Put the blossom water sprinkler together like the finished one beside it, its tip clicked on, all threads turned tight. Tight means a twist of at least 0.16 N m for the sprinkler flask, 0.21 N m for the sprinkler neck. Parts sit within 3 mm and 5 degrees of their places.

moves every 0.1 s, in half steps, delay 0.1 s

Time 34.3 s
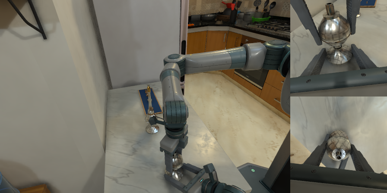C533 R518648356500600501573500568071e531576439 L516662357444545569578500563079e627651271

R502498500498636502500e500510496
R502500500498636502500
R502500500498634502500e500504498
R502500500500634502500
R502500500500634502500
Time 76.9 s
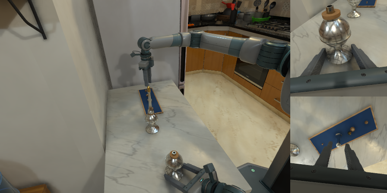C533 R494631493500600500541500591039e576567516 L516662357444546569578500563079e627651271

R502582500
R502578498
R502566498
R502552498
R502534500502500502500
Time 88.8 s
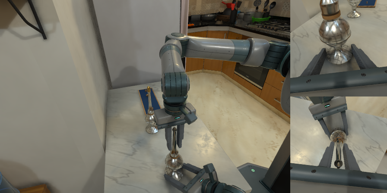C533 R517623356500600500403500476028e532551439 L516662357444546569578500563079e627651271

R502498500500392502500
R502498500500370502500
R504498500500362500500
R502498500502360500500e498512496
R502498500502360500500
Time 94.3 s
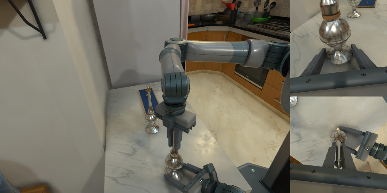C533 R517623356500600500565500424017e531557440 L516662357444546569578500563079e627651271

R502498500500640502500
R502498500500640502500e500490494
R502498500500640500500
R502498500500640500500e500490494
R502498500500640500500
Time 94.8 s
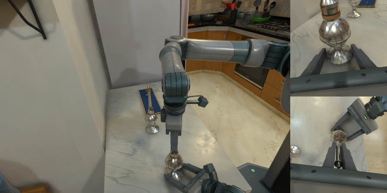C533 R517623356500600500470500405017e532554440 L516662357444546569578500563079e627651271

R502498500500640500500e501488492
R502500500500640500500
R502498500500616500500
R502498500500572500500
hold
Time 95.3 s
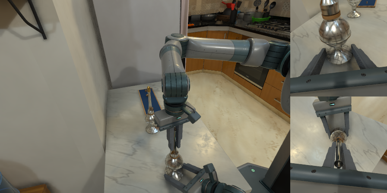C533 R517623356500600500405500470017e532552439 L516662357444546569578500563079e627651271

hold
hold
hold
R502498500500500500511
hold
hold
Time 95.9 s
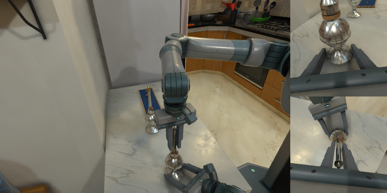C533 R517623356500600500403500477028e532552439 L516662357444546569578500563079e627651271

hold
R502498500500476500500
R502498500500432500500e500500498
R502498500500392500500
R502498500500370500500
R502498500500362500500
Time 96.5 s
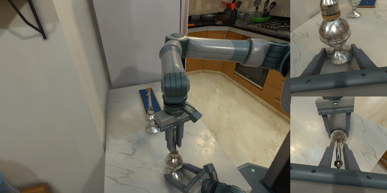C533 R517623356500600500414500449028e532552440 L516662357444546569578500563079e627651271

R502498500500360500500e498514500
R504500500500360500500
R504498500500360500500
R504498500500362502500
R502498500500362502500e498510496
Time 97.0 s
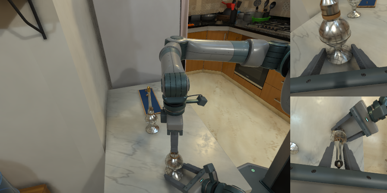C533 R517624356500600500497500400028e532555440 L516662357444546569578500563079e627651271

R502498500502360502500
R502498498502360500500
R502498498502360500500e498510494
R502500500500360500500
R502498500500360500500
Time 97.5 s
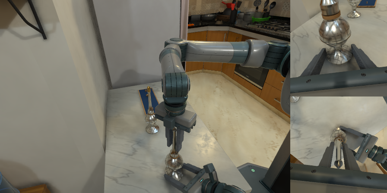C533 R517623356500600500584500445028e531557440 L516662357444546569578500563079e627651271

R502498500500360500500e498510496
R502498500500362500500
R502498500500362500500
R502498500500362500500e498508494
R502498500500360502500
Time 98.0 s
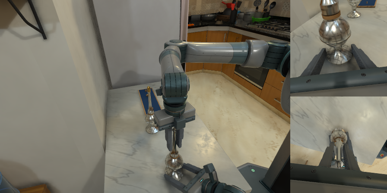C533 R517623356500600500591500542028e531559440 L516662357444546569578500563079e627651271

R502498500500360502500
R504498500500360502500e498506494
R502498500500360500500
R502498500500360500500
R502498500500360500500
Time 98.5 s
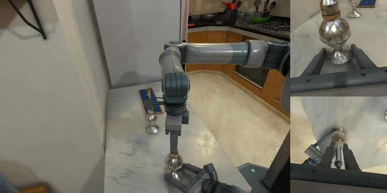C533 R517623356500600500501500600028e531560440 L516662357444546569578500563079e627650271

R502498500500360500500e500504498
R504498500500360500500
R502498498500362500500
R504498500500386500500
R502498500500428500500
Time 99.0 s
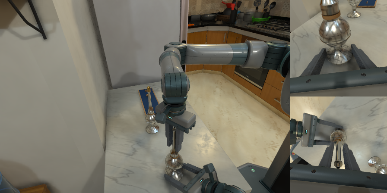C533 R517623356500600500416500554028e531562439 L516662357444546569578500563079e627651271

hold
hold
R502498500500500502472
hold
hold
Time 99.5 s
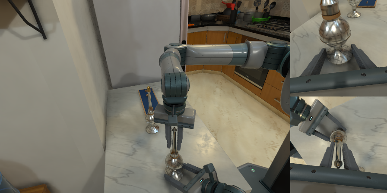C533 R517623356500600500406500534017e531562440 L516662357444546569578500563079e627651271

R502498500500500500500
R502498500500524500500
R502498500500568500500e500492498
R502498500500608500500
R502498500500630500500
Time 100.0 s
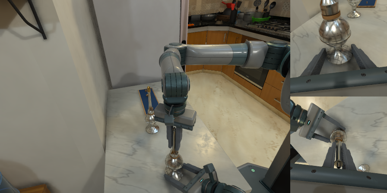C533 R517623356500600500421500561017e531561440 L516662357444546569578500563079e627651271

R502498500500638500500
R502498500500640500500e500496498
R502498500500640500500
R502498500500640500500
R502498500500640500500e500496498
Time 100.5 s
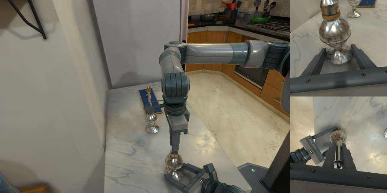C533 R517624356500600500499500600017e531560440 L516662357444546569578500563079e627651271

R502498500500640500500
R502498500500640500500
R502498500500640500500e500492496
R502498500500640500500
R502498500500638502500
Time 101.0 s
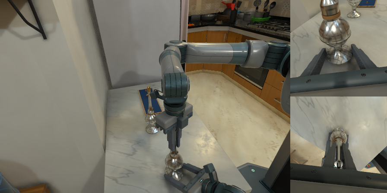C533 R517624356500600500585500553017e531559440 L516662357444546569578500563079e627651271

R502498500500638502500
R502498500500640500500e500492496
R502498500500640500500
R502498500500640502500
R502498500500640502500
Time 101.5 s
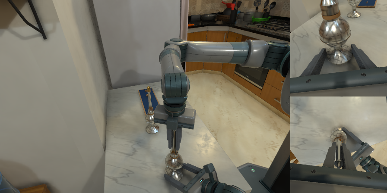C533 R517624356500600500590500456017e531557440 L516662357444545569578500563079e627651271

R502498500500640500500e500490496
R502498500500640500500
R502498500500640500500
R502498500500640500500
R502498500500640500500e500492494
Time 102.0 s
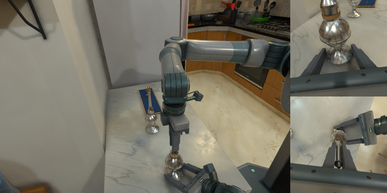C533 R517624356500600500509500400017e531555440 L516662357444546569578500563079e627651271

R502498500500638500500
R502498500500638500500
R502498500500640500500e500490494
R502498500500640500500
R502498500500616500500
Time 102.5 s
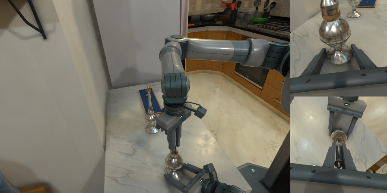C533 R517624356500600500420500439017e532554440 L516662357444546569578500563079e627651271

R502498500500572500500
hold
hold
hold
hold
R502498500500500500511
